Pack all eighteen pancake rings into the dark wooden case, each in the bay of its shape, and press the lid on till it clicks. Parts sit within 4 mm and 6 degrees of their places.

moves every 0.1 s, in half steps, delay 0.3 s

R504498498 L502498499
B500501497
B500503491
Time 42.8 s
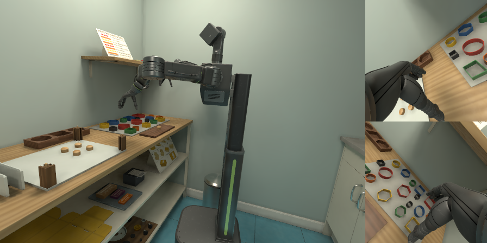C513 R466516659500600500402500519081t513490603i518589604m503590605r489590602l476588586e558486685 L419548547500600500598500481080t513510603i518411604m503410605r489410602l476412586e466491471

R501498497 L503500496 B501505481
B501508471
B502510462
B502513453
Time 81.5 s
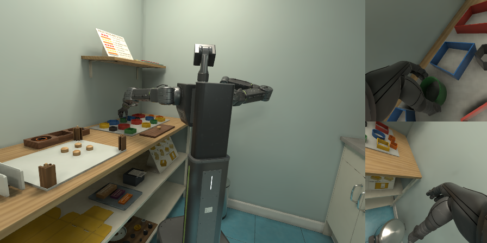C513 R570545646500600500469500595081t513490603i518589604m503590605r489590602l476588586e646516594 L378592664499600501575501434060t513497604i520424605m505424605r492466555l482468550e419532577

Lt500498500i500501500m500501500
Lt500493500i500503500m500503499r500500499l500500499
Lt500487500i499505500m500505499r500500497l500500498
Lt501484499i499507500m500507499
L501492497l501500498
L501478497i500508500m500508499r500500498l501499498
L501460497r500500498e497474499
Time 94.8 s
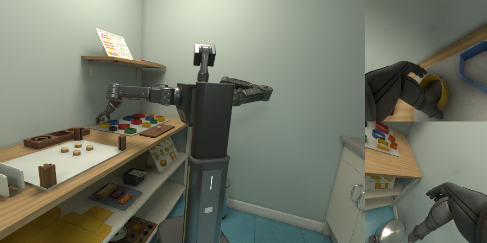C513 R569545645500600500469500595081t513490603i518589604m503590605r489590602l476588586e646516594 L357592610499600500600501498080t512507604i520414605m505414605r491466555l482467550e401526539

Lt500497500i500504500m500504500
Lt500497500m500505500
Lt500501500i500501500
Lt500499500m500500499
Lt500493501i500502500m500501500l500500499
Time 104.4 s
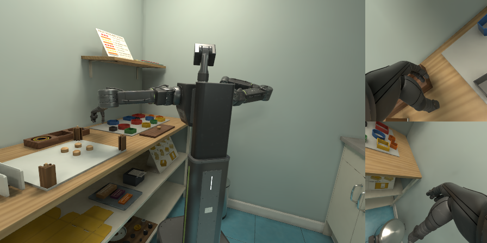C513 R569545646500600500469500595081t513490603i518589604m503590605r489590602l476588586e646516594 L369582578498600500595502468052t513493605i520428606m505428605r492466556l482467550e407529496

L533514535
hold
L505500502
hold
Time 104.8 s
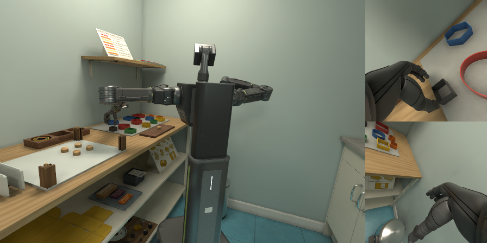C513 R569545646500600500469500595081t513490603i518589604m503590605r489590602l476588586e646516594 L379586590498600500593501462052t513493605i520428606m505428605r492466556l482467550e403527506

hold
hold
L500512500
L498524501
L500530500
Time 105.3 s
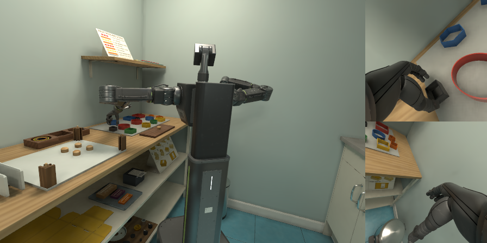C513 R569545646500600500469500595081t513490603i518589604m503590605r489590602l476588586e646516594 L380587591499600500593501462052t513493605i520428606m505428605r492466556l482467550e403527507

L500526500
L502516499
hold
L501502497
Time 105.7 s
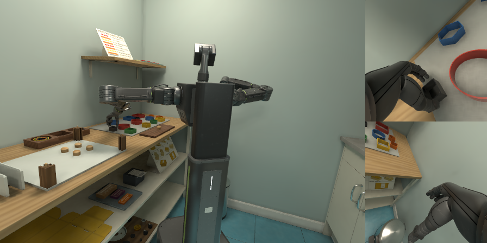C513 R569545646500600500469500595081t513490603i518589604m503590605r489590602l476588586e646516594 L380591591499600500593501462052t513493605i520428606m505428605r492466556l482467550e403527508

hold
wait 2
Lt500498500i500501500m500503500
Lt500496500i500504500m500505500
hold
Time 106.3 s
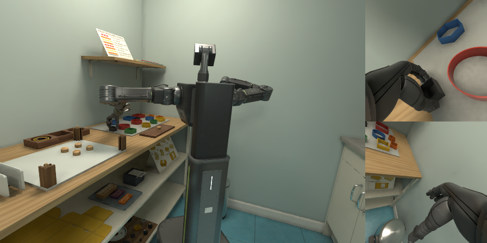C513 R569545646500600500469500595081t513490603i518589604m503590605r489590602l476588586e646516594 L380592591499600500593501462051t513493605i520428606m505429605r492466556l482467550e403527508

Lt500496500i500504500m500505500
Lt500496500i500505500m500505500
Lt500496500i500505500m500505500
Lt500496500i500505500m500505500
Lt500501500i500506500m501500500
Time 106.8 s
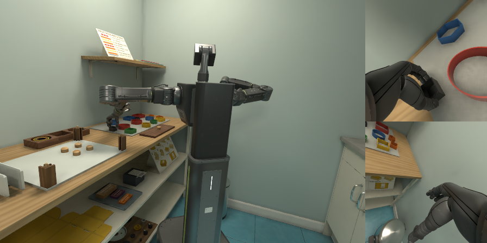C513 R569545646500600500469500595081t513490603i518589604m503590605r489590602l476588586e646516594 L380592591499600500593501462042t513489605i520432606m505434605r492466556l482467550e403527508

Li500506500m500499500
Lt500496499i500502499m500502499r500500499
Lt500489499i500503499m500505499r500500498l500500499
Lt501483497i499504498m500507498r500500497l501500498
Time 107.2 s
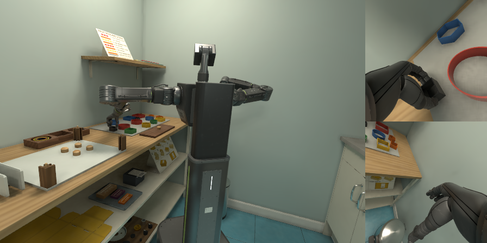C513 R569545646500600500469500595081t513490603i518589604m503590605r489590602l476588586e646516594 L380592591499600500593501462038t513488605i520438606m505437605r492466556l482467550e403527508

L501496497i499506499
L502486499i499508498m500508498r500500498l501499498
L502470499i499508499r500500498l501500498
L502450499r500500498
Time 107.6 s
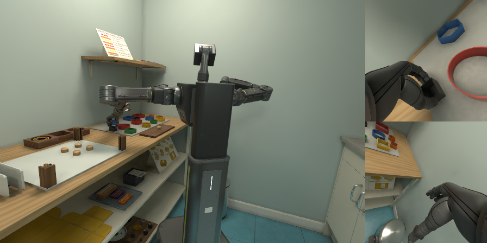C513 R569545646500600500469500595081t513490603i518589604m503590605r489590602l476588586e646516594 L380592591499600500593501462035t513486604i520438605m505438605r492466553l482467548e403527508

L498438496r500500498l500500498
L487444484
L469456469r500500498l500500498e514508466
L440470443e518516446
